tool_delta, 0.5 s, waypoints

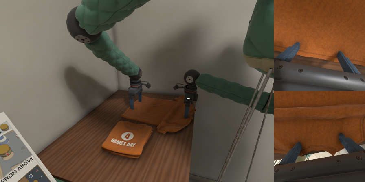R 280 485 852, -5 100 1, 35 0 94, 110. L -22 486 973, 0 100 0, -43 0 -90, 110. Base. Camera 501, -1 38 93, 100 4 0

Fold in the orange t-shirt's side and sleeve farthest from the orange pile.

R496499503500500494499 L456511502500500491500 B500500500
